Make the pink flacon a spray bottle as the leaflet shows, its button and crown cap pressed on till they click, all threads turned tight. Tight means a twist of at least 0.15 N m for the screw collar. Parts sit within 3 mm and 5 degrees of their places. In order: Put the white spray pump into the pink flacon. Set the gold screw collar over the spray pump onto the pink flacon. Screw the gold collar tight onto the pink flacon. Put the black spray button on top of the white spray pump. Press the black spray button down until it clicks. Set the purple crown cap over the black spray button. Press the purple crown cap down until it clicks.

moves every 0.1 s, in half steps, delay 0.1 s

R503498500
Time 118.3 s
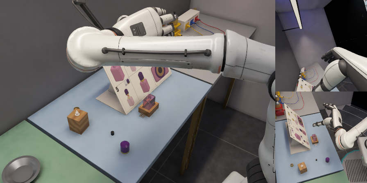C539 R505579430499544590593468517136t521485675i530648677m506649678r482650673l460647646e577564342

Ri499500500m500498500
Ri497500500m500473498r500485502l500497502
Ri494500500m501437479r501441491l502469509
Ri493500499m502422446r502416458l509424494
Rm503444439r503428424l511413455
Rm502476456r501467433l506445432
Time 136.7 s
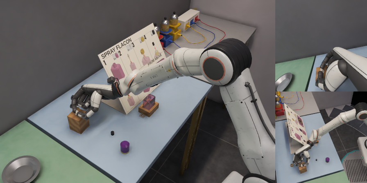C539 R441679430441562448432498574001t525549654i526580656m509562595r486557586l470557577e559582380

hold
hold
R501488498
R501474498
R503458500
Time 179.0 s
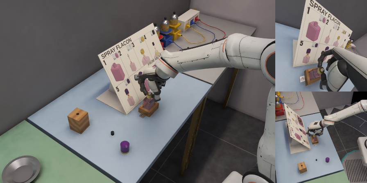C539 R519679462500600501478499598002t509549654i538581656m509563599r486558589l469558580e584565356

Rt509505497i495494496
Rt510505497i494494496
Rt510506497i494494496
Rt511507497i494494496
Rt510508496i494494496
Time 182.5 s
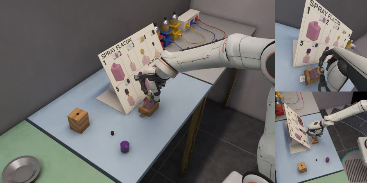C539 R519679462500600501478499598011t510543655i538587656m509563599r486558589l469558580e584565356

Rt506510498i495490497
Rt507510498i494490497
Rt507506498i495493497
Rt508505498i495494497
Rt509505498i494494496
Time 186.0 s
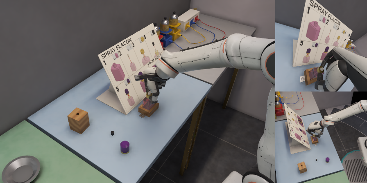C539 R519679462500600501478499598014t524541655i525589656m509563599r486558589l469558580e584565356

Rt486504500i513496500
Rt487506500i511494500
Rt494507499i505493499
Rt502509499i499491498
Rt507511498i495490497
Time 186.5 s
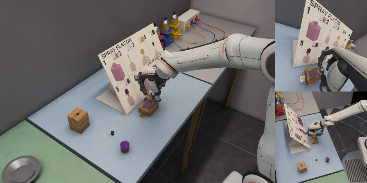C539 R519679462500600501478499598007t508545655i541584657m509563599r486558589l469558580e584565356

Rt508508499i495492497
hold
Rt508505498i495494496
Rt509505497i494494496
Rt510505497i493494496
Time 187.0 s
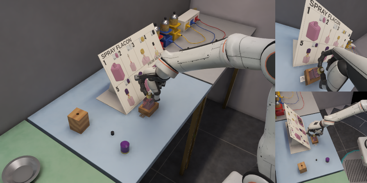C539 R519679462500600501478499598002t512549655i538581657m509563599r486558589l469558580e584565356

Rt510506497i493494496
Rt510507497i494494496
Rt509508496i495493496
Rt508508496i496492496
Rt503499499i497500499
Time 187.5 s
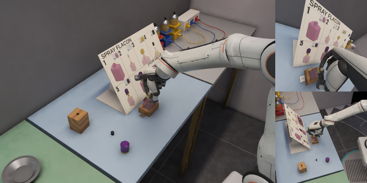C539 R519679462500600501478499598009t521544655i529585657m509563599r486558589l469558580e584565356

Rt501497499i498503499
Rt500496500i500505500
Rt498497500i502504500
Rt492499500i507501500
Rt487503500i512497500
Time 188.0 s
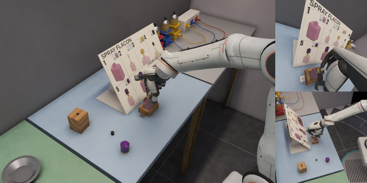C539 R519679462500600501478499598015t524540655i526590656m509563599r486558589l469558580e584565356

Rt486506500i513494500
Rt491507500i508494500
Rt499508499i501492498
Rt505510498i496491497
Rt507510497i494490496
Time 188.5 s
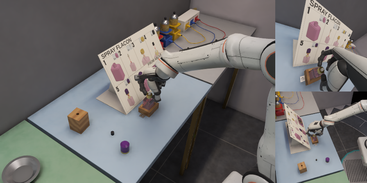C539 R519679462500600501478499598005t508547655i540583656m509563599r486558589l469558580e584565356

Rt507507498i495493497
Rt508505498
Rt509505498i495494497
Rt510505497i494494496
Rt510506497i493494496
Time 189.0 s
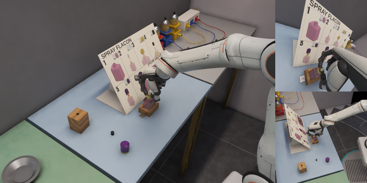C539 R519679462500600501478499598003t512548655i537582656m509563599r486558589l469558580e584565356

R501500498t511506497i494494496
Rt510507496i495494496
Rt509508496i496493496
Rt507509496
Rt502498500i498502500
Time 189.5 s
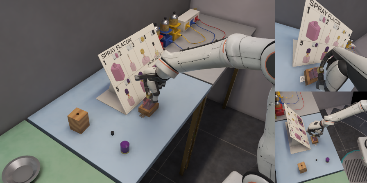C539 R519679462500600501478499598009t522544655i527585656m509563599r486558589l469558580e584565356

Rt500496500i499505500
Rt499496500i501505500
Rt494498500i505502500
Rt489501500i511498500
Rt485505500i513495500
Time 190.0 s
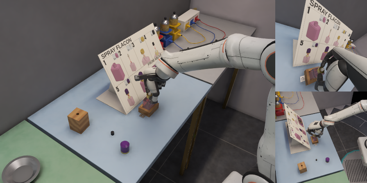C539 R519679462500600501478499598016t522540655i527590656m509563599r486558589l469558580e584565356

Rt489507500i510494500
Rt496508499i504493499
Rt503509498i497491498
Rt507510498i494490497
Rt508507498
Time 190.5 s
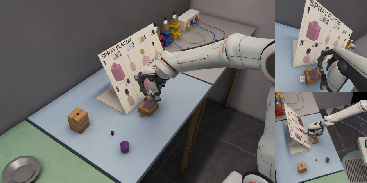C539 R519679462500600501478499598002t509548654i540581655m509563599r486558589l469558580e583565356

hold
Rt508505497i495494496
Rt509505497i494494496
Rt510506497i494494496
Rt510506497i494494496
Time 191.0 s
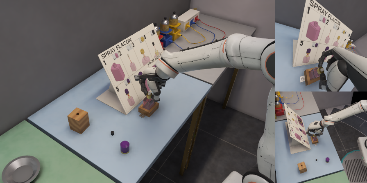C539 R519679462500600501478499598005t513547655i536582657m509563599r486558589l469558580e584565356

Rt510507497i494494496
Rt509508497i494493496
Rt508509496
Rt503499500i498501500
Rt501496500i499504500
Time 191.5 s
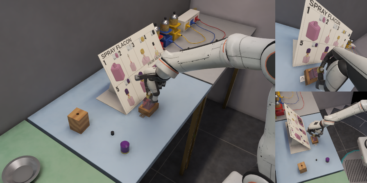C539 R519679462500600501478499598009t523544655i526585656m509563599r486558589l469558580e584565356

Rt500495500i500505500
Rt497497499i503503499
Rt492500500i509500500
Rt486504500i513496500
Rt486506500i512494500
